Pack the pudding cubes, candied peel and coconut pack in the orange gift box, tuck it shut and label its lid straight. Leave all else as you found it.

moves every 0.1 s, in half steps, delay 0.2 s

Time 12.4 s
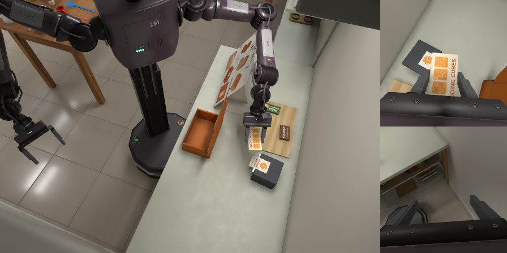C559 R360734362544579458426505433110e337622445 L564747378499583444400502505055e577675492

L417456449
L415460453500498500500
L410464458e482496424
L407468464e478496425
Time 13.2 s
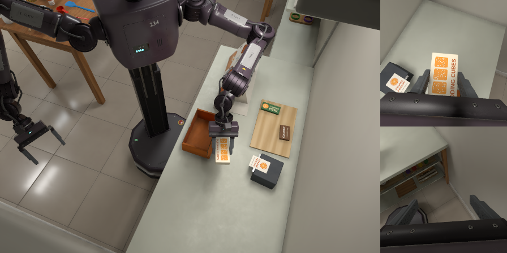C559 R360734362544579458426505433110e337621445 L526734361501583444400503503055e570677462

L405518533500498500500
L417530549
L436544566500496502500
L456552580
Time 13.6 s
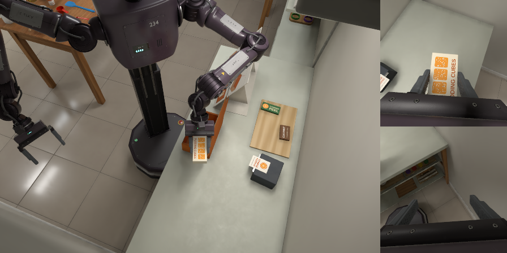C559 R360734362544579458426505433110e337621445 L505738367502582443400504502055e563681453

L479556586502496502500
L499558589
L514560588502498500500
L526558586500496502500
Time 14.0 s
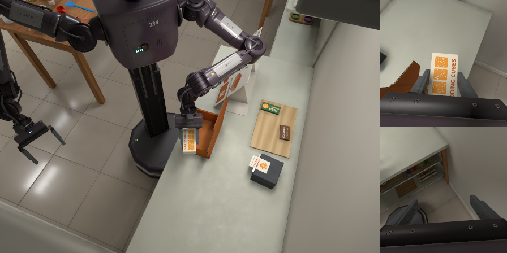C559 R360734362544579458426505433110e337621445 L500750385503583444400502499055e565688461

L539556584500496502500
L547554581502498502500e535474591
L553550572502498502500e528468584
L554546562500496502500
